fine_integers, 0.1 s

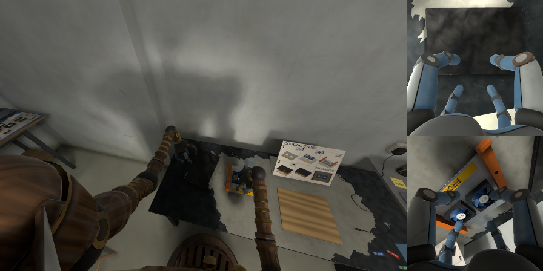R 601 -166 111, 31 6 -95, 94 10 32, 100, tips 0 -59 179, 60 0 179, 0 60 179, -59 0 179. L 704 284 99, -9 -41 -91, -82 -48 30, 100, tips 0 60 179, 59 0 179, 0 -59 179, -59 0 179. Base. Camera 114 19 1051, 66 15 -73, 23 -97 0
60108,-16593,11128,19487,21753,3781,9957,0,-5942,17899,5962,-27,17919,14,5975,17913,-5910,-33,17917,70376,28379,9900,23908,-12908,1709,9969,0,5981,17894,5950,0,17906,0,-5948,17906,-5948,2,17906,0,0,0

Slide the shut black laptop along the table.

61530,-11344,11004,22802,19000,4666,9924,0,-5868,17895,5977,-27,17912,14,5973,17914,-5939,-33,17917,70397,28309,9223,23957,-12799,1724,9980,0,5980,17899,5984,0,17912,0,-5983,17912,-5982,2,17912,-6,-5,-1
